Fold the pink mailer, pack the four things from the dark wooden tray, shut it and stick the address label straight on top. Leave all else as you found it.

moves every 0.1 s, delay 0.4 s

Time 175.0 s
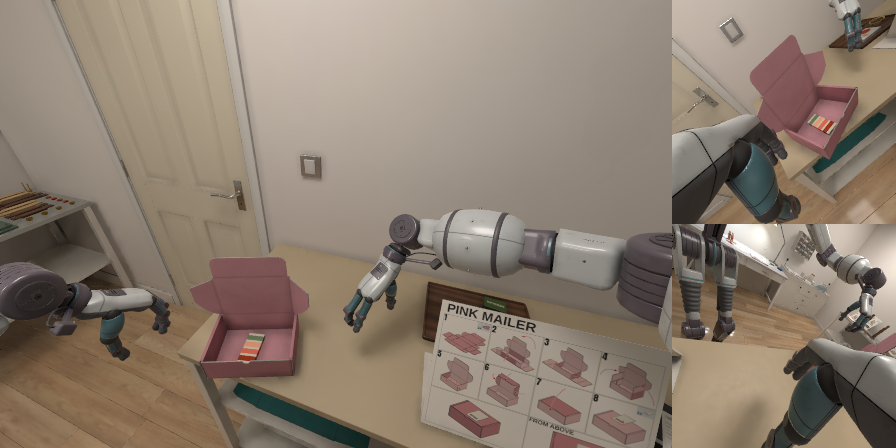C532 R532654377499600501418500443109t522494654i530623655m506622655e625568320 L388640348497600492454492412062t521483654i530401655m506401655e338585223

R552502520500487498500e495499504
R553504516500486498500e496499502
R554505511500486498500e498499501
R555508504500487499500e503500498
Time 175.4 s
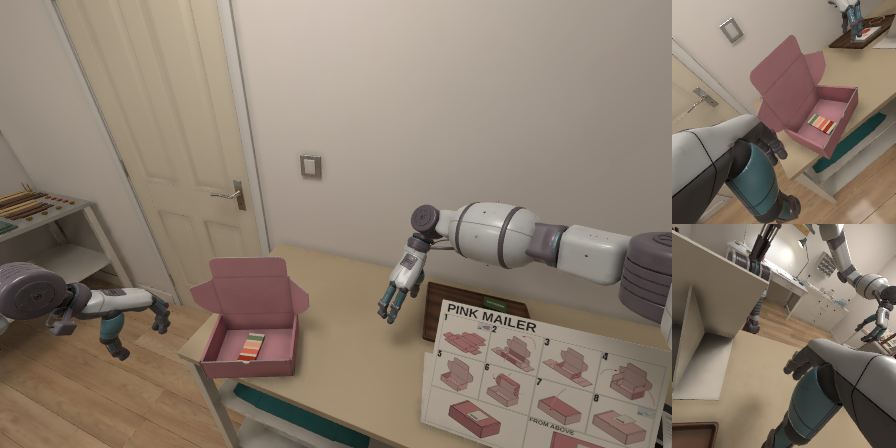C532 R554654386499600500430499429109t522494654i530623655m506622655e625568320 L388640348496600492454492412062t521483654i530401655m506401655e338585223

R556510499500487499500e506500495
R556512496500486499500e507501494
R553512495500487498500e508501494
R544511495500490498500e507501494
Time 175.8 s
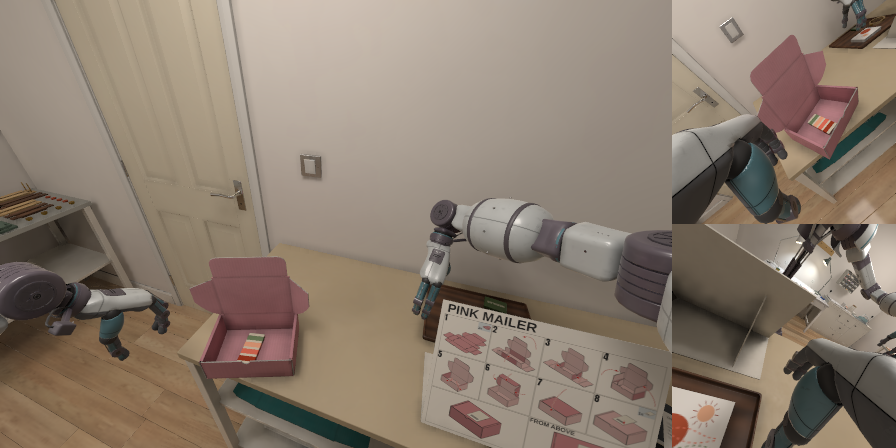C532 R577655392499600500446499416109t522494654i530623655m506622655e624568320 L388640347497600492454492412062t521483654i530401655m506401655e338585223

R532508496500492499500
R517503498
hold
hold
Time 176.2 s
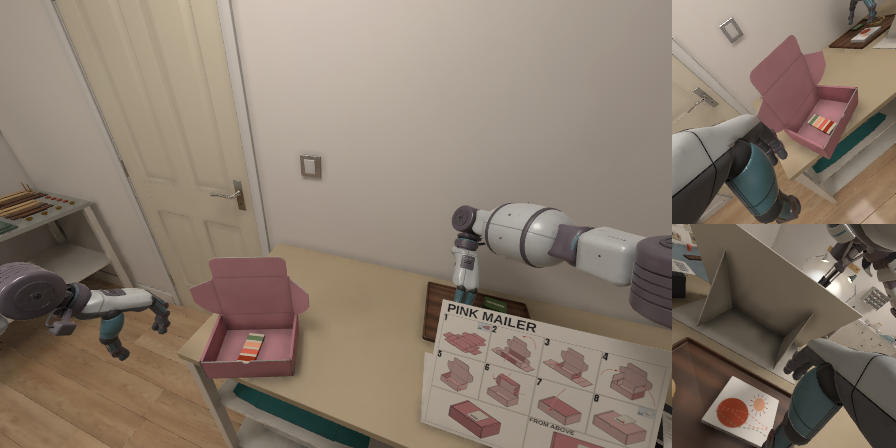C532 R599660390499600500462499408109t522494654i530623655m506622655e627568318 L388640347497600492454492412062t521483654i530401655m506401655e338585223

hold
R500516499i500499500m500499500
R500531497t500503500i500496500m500496500
R500539497
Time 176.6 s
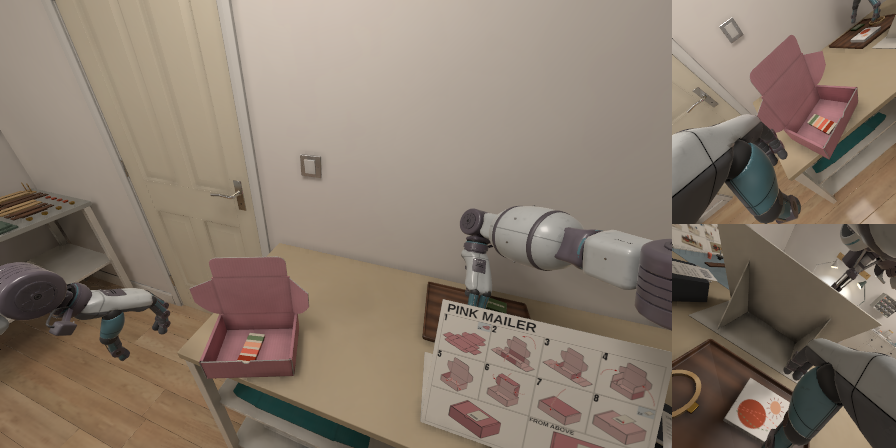C532 R605661390500600500467499406109t522494654i530623655m506622655e629569317 L388640348497600492454492412062t521483654i530401655m506401655e338585223

R500534499t500503500i500496500m500497500e490514503
R500527499501500500500t500498500i500501500m500500499
R499519499t500505501i500497501m500498500
R500512500t500500499i500499500m500499500
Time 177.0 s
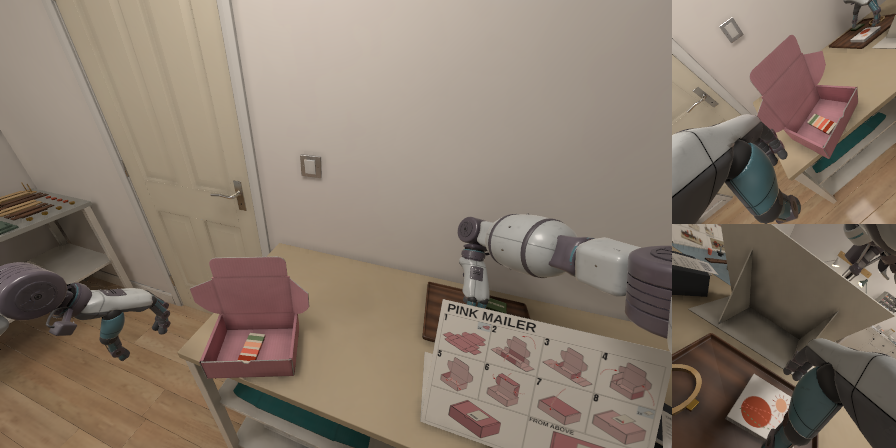C532 R605670389500600499467499406104t522495654i530620655m506620655e627572317 L388640348497600492454492412062t521483654i530401655m506401655e338585223

R500508500t500502499
R500505500t500499500i500501500m500499500
Rt500509501i500494500m500496500
Rt500501500i500500499m500500501
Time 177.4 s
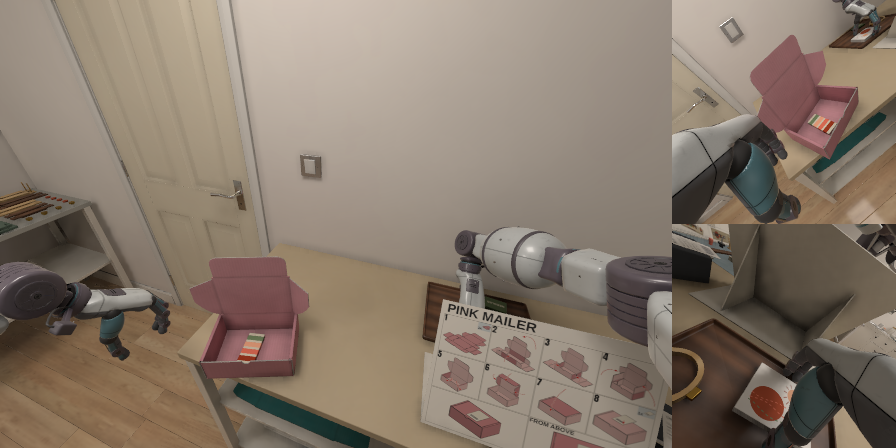C532 R605680389500600500467500406100t522498654i530618655m506618654e623578319 L388640348496600492454492412062t521483654i530401655m506401655e338585223

Rt500498500i500503500
Rt500503500i500500501m500496500
Rt500510501i500493501m500494500
Rt500515501i500490501m500492500
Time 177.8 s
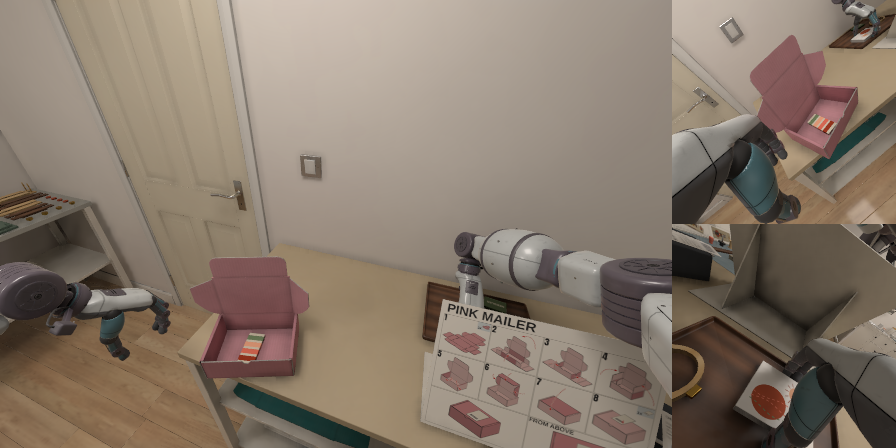C532 R605681389500600499467499406095t522500654i530614655m506617654e622579319 L388640348497600492454492412062t521483654i530401655m506401655e338585223

Ri500493500m500494500
Rt500510500i500494500m500496500
Rm500496500
R501504500t500510500i500494500m500495500
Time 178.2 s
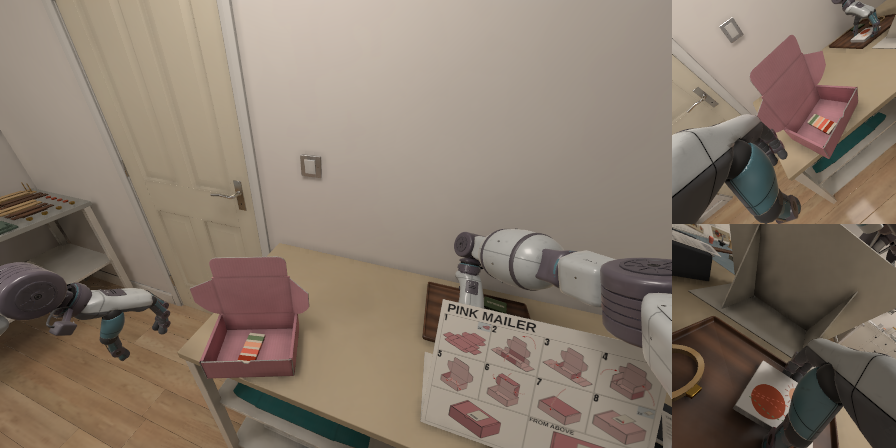C532 R605681389500600500467500406090t522503654i530613656m506613654e622579319 L388640348497600492454492412062t521483654i530401655m506401655e338585223

Ri500493500m500494500
Rt500511500
hold
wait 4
R500499500
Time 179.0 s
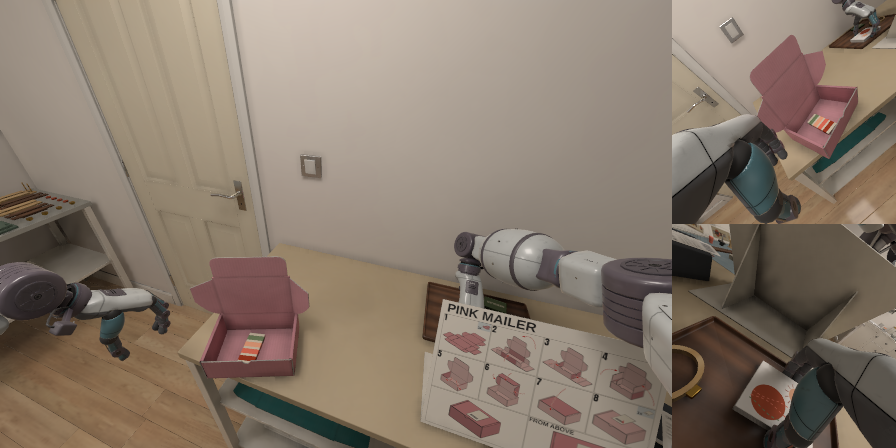C532 R605681389500600500467500406085t521506654i530611655m506611654e623579319 L388640348497600493454492412062t521483654i530401655m506401655e338585223

R500491500
R500473500
R499455500e517474495
R494448500500501500500t501512500i500493500m500494500e515472495
R485452501499503500500e509477497
R470464504499507500500e501486502
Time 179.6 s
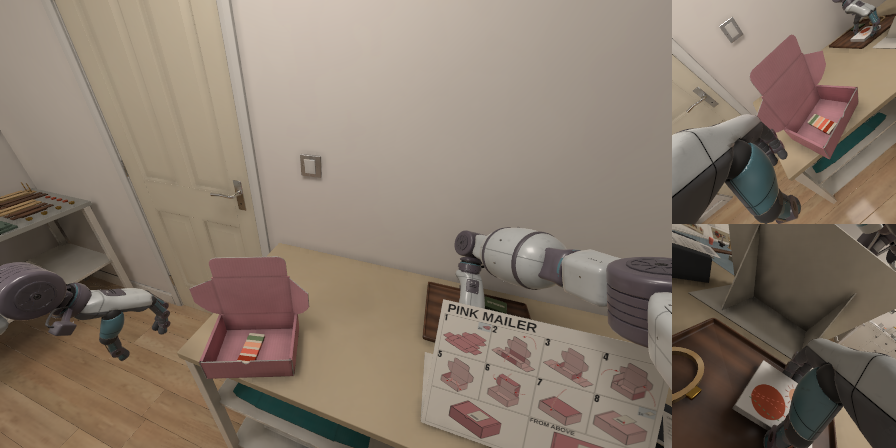C532 R605678388500600500467500406085t521506654i530611655m506611654e623578318 L388640347497600492454492412062t521483654i530401655m506401655e338585223

R458479506499510500500e494494506
R450490506499511501500e490499508
R448495505500511501500e488502508
R447498501500512501500e490503507
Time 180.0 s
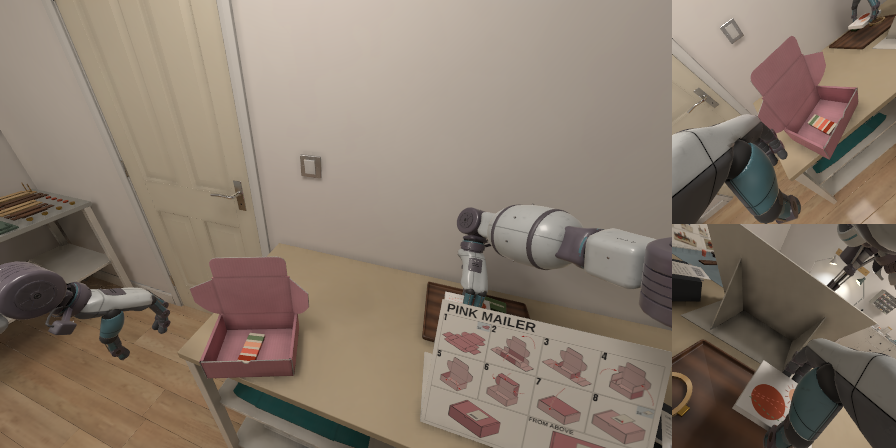C532 R598657390501600500462501407084t522506654i530610655m506610655e630567317 L388640348497600493454492412062t521483654i530401655m506401655e338585224

R447498496500512501500e493503505
R448501490500512501500e497504502
R448500487500512501500e500503499
R450500483500512501500e502502498
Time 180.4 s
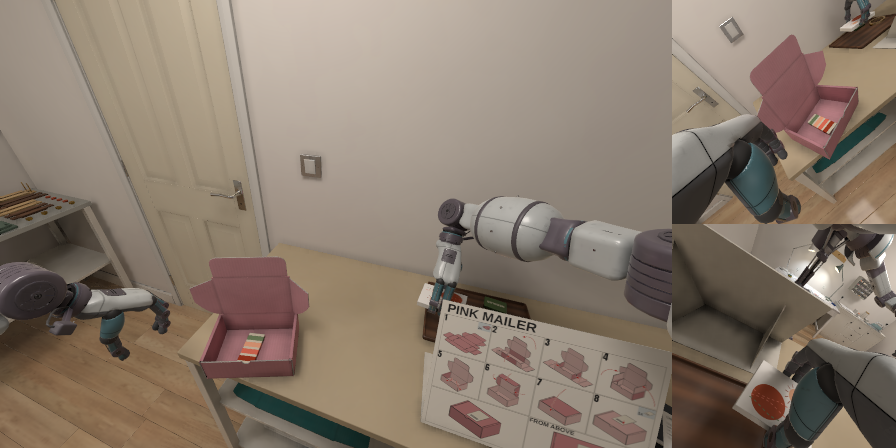C532 R577654391501600500447500415084t522506654i530610655m506610655e625567320 L388640348496600493454492412062t521483654i530401655m506401655e338585223

R451501480500512501500e503503498
R451500479500512501500e503503498
R450500478500512502500e501503499
R450501478500512502500e499502500
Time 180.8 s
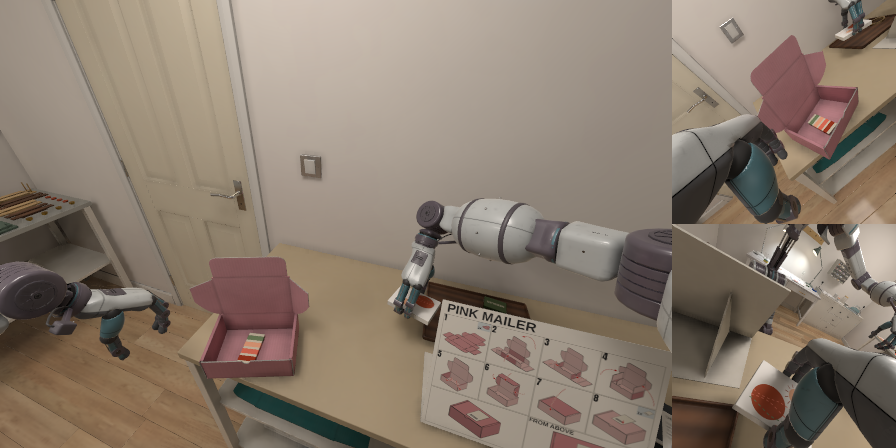C532 R558653387501600500435501424084t522506654i530610655m506610655e624567320 L388640348496600493454492412062t521483654i530401655m506401655e338585223

R451501479500512501500e497502501
R451501479500512501500e495503503
R451500479500512502500e493502504
R451500479500511502500e491501505
